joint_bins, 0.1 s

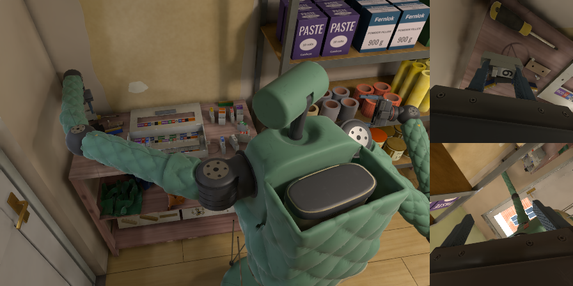R joints -48 29 68 134 -30 76 -132, 282 -515 273, 50 86 5, -31 23 -92, 110. L joints 87 47 -90 50 89 -87 4, 975 620 118, 0 1 -100, 2 -100 -1, 44. Torso joints 693. Base. Camera -461 454 1139, 66 -26 -71, -38 -92 -2

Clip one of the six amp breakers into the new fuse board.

128 128 128 128 128 128 128 255 130 133 127 141 129 126 146 74 129 128 128 128
